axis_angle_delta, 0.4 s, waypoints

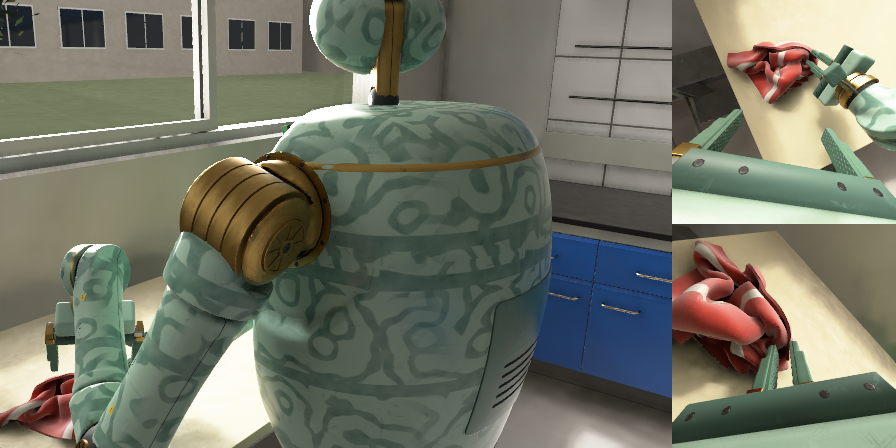R 592 -10 54, 86 4 -51, 44 -57 70, 17. L 467 136 182, 42 -22 -88, -58 -81 -8, 110. Base. Camera -388 700 684, 55 -79 -27, -82 -58 3

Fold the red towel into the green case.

right position: 0.6 -0.5 -0.7; gripper: 2.0
left position: 0.0 0.0 0.0
base: 0.0 0.0 0.0
